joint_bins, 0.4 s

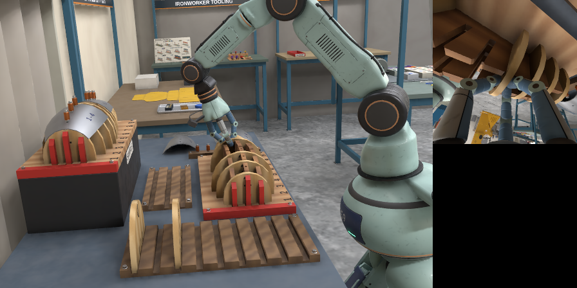R joints 30 27 94 -7 71 64, 350 -262 124, -37 0 -93, -1 -100 1, 5, tips 0 -15 145, 5 7 143, -5 7 143. Torso joints 262. Base. Camera 489 1104 517, -7 -96 -28, -100 9 -5

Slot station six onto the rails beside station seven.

128 128 128 128 128 128 20 128 101 145 153 146 151 103 146 150 128 128 128 128
